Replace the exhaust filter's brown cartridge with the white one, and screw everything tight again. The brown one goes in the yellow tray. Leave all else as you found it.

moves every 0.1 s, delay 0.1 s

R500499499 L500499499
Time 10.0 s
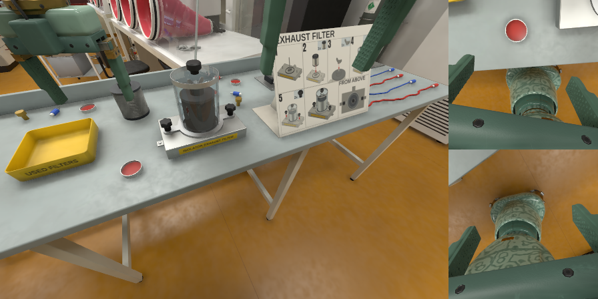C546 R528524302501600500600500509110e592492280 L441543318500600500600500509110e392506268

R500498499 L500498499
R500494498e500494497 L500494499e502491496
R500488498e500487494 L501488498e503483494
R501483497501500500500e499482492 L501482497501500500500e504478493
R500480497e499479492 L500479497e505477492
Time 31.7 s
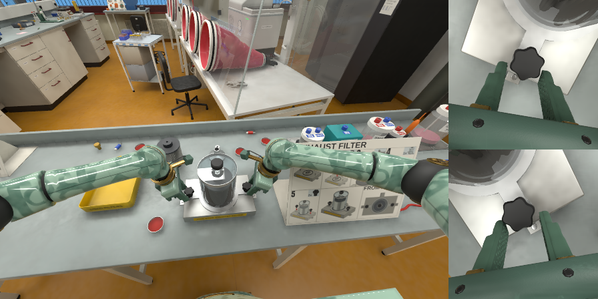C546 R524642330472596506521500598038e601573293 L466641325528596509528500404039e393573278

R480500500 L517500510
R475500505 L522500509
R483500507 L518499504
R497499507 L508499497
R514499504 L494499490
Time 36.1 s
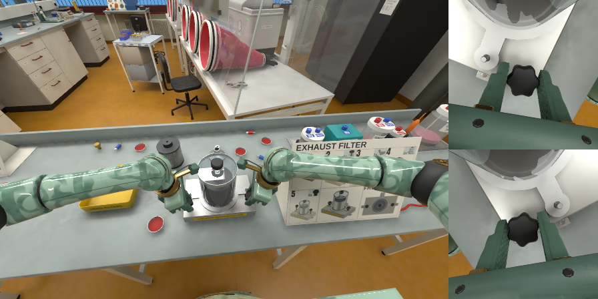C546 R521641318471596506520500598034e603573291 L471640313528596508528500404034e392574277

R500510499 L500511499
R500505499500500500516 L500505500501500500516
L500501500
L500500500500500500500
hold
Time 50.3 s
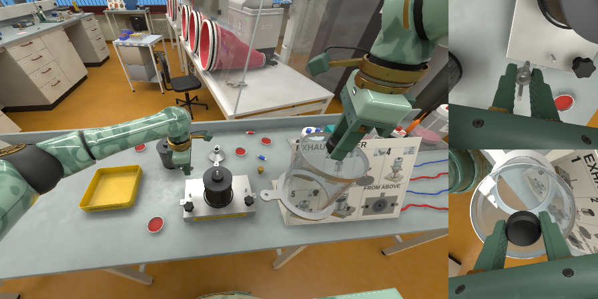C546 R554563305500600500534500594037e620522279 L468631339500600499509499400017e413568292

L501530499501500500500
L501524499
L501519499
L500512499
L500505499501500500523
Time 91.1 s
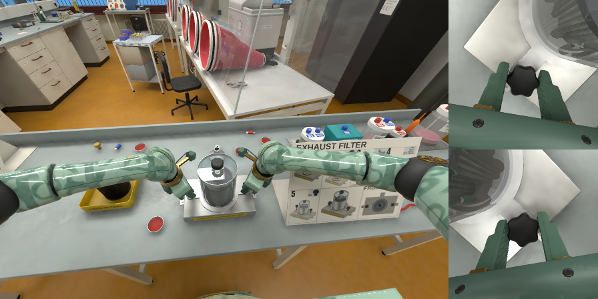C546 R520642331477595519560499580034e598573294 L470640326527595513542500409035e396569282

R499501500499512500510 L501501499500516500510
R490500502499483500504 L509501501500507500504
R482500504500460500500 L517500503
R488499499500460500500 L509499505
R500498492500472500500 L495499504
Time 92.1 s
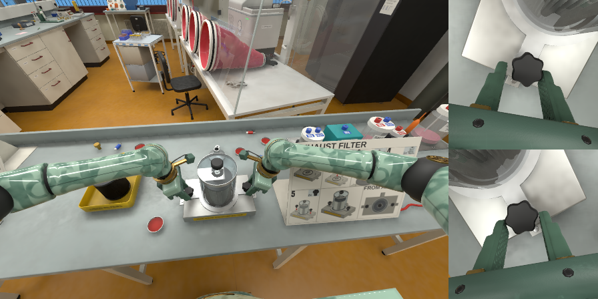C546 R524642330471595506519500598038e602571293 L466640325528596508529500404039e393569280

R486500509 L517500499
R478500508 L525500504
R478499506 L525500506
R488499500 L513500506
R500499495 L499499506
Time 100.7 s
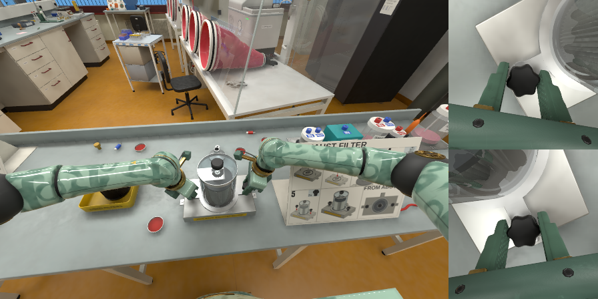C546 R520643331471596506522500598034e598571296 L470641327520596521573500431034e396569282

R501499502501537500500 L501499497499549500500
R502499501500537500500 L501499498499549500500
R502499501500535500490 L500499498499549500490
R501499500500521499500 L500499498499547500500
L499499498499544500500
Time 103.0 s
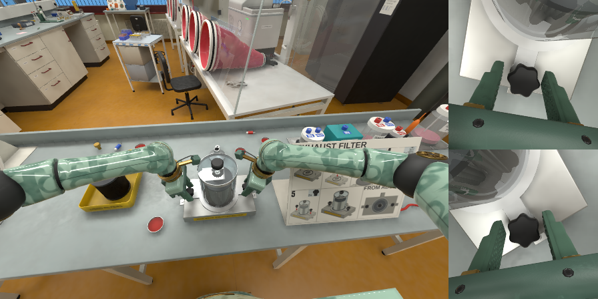C546 R520643330471596505517500599034e598571296 L470641326528596509530500405046e396568283

R501499501500552500500 L499499500500451500500
R501499501500549500512 L500499500501455500500
R500499499500510500500 L500500500501472500500
R499499498500468500500 L500500499500489500500
R500500499500449500500
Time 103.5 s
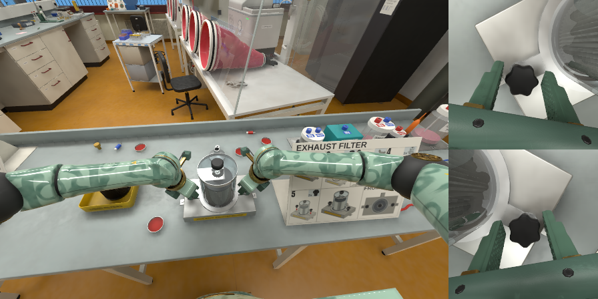C546 R520643331477596518561499579046e598571295 L470641327516595525585500447046e398569283

R499499499500451500481 L500500500500504500481
R499499499500483500500 L500500500500521500500
R500499500500517500500 L501500498499539500500
R501500501501533500500 L501500498499547500500
R501500501501537500500 L501499498499548500500
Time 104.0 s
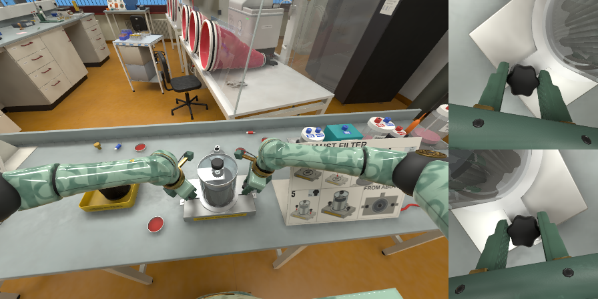C546 R520643331473596510535500594034e598571296 L470641326524596517559500419035e396568283

R501500500500537500500 L500499498500549500500
R501500500500535500490 L501499498500549499490
R501500499500522500500 L500499498500550500500
L500499498500548500500
L500499499500532500500
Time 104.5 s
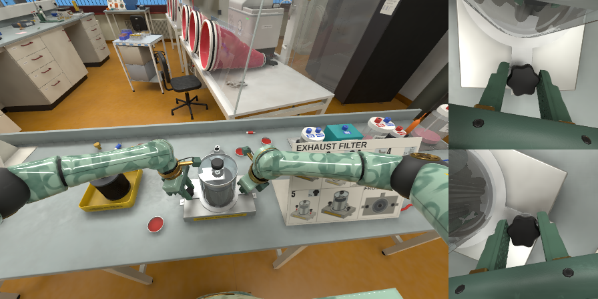C546 R520642331482596523577500563034e597572296 L470641325528596492476499403035e401568286

L500499500501514500490
L499499500501504500490
L499499501501502500490
hold
hold
R500500498500478500512
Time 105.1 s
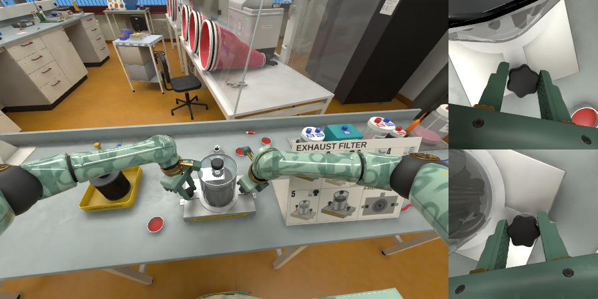C546 R520642331482596523578500563034e596572296 L470641325527595487458500409035e402569286

R499500497500454500500e506490501
R499499498500445500500
R499499499500452500481
R499499500500491500500
R501500501500533500500
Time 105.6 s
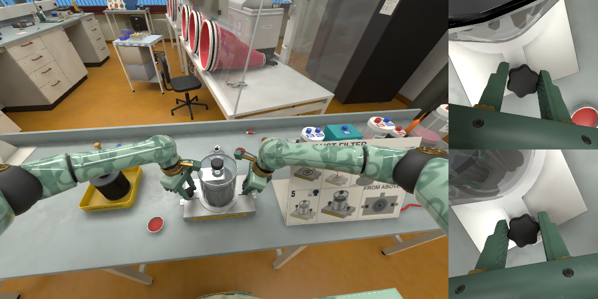C546 R520643331472596506521500598034e597569297 L470641325527595487458500409035e402569286

R501500501500553500500
R502500501500549500512
R500500499500511500500
R499499498500469500500
R500499499500449500500
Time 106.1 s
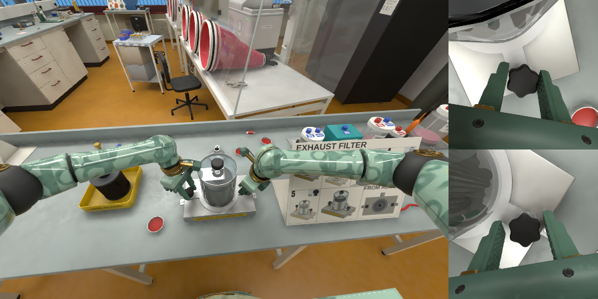C546 R520643331476596516553499585046e598570296 L470641325527595487457500410035e402569286

R499499499500451501481
R499499500500483501500
R500500501500518500500
R501500501500535500500
R501500501500539500500
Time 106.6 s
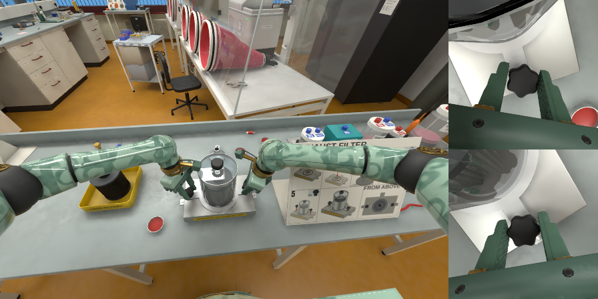C546 R520643331473596512540500592035e598569296 L470641325527595487457500410035e402569286

R501500500500538500490
R501500500500535500500
R500500500499523500500
R500500499499511500500
R500500499
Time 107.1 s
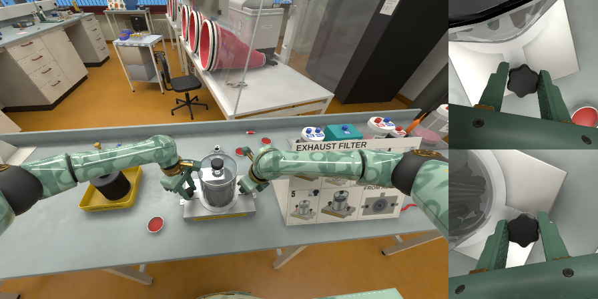C546 R520643331481596523577499564034e596571297 L470641325527595487457500410035e402569286

hold
L500500500500500500500
hold
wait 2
R500500499500501500516 L500500500500500500516
hold
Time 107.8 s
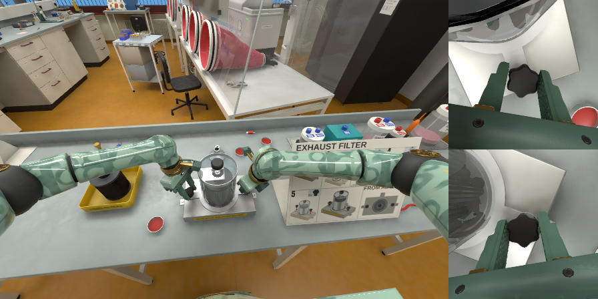C546 R520643331482596523577499563046e596571297 L470641325527595487457500410035e402569286

hold
R500499500500501500500
hold
L500499499
L500498499
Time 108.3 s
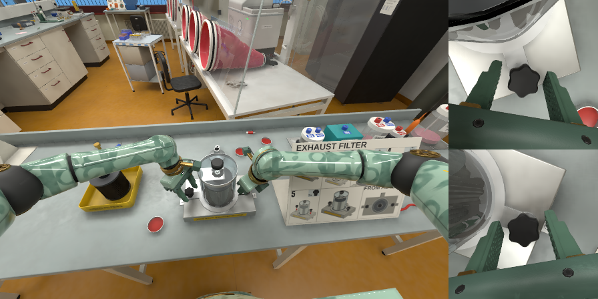C546 R520642331482596523578500562050e596571296 L470641325527595487457500410051e402569286

R502489499 L498488499500499501500
R505476498500499499530 L495475498500498502530
R512466492498496497500 L489465491499487505500
R520462483496492494500 L483461481497474509500
R526462476494488492500 L479463472496464512500
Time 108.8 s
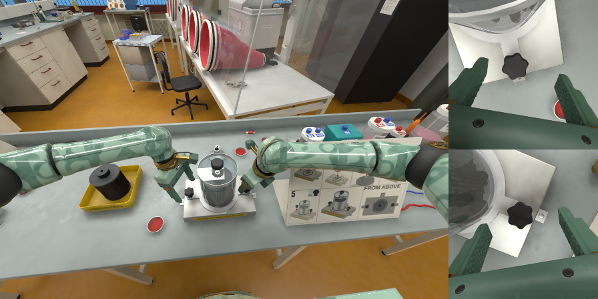C546 R525629328485597520574498567080e602562296 L466628321522597490476496403081e395559285

R530464472493485490500 L476465468497458513500
R531467470492485490500 L476467467498456513500
R530469471491485491500 L477468468499457512500
R526473475492487492500 L480473472500463510500
R521477479493490494500 L483478477501469508500
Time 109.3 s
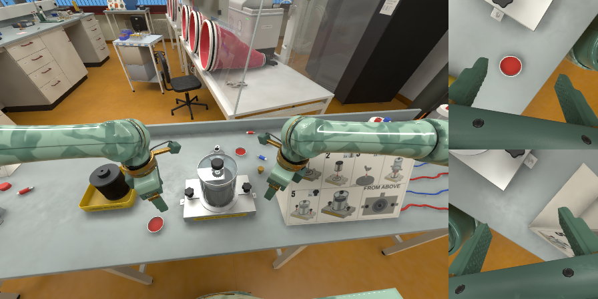C546 R541612313497600505554498584080e612548292 L453610305505600499551497414081e385539279

R512486488495494496500 L490487486500481505500
R505495496 L496495495
R501500499499499499500
L500500500
hold
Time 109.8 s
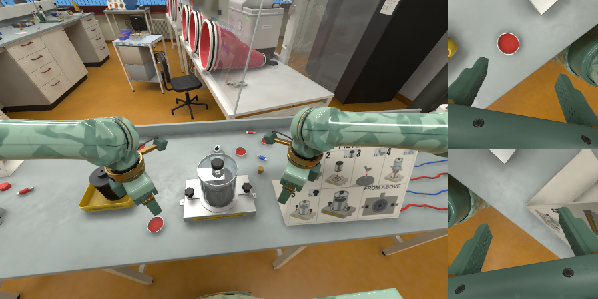C546 R544608310500600500549500587080e613546291 L450607301500600500565500424081e384535277

hold
hold
hold
hold
hold
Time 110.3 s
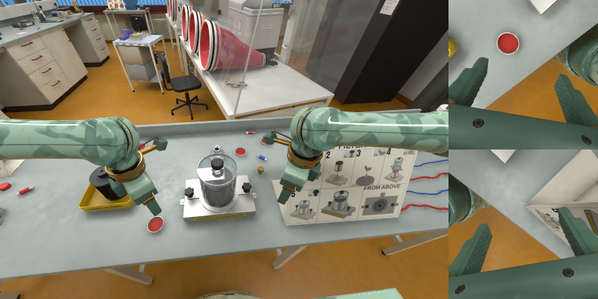C546 R544608310500600500549500587080e613546291 L450607301500600500565500424081e384535277

hold
hold
hold
hold
hold
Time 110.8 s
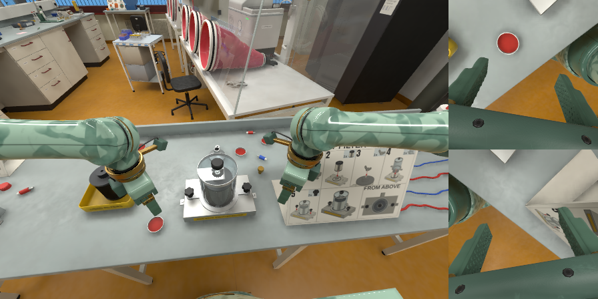C546 R544608310500600500549500587080e613546291 L450607301500600500565500424081e384535277

done
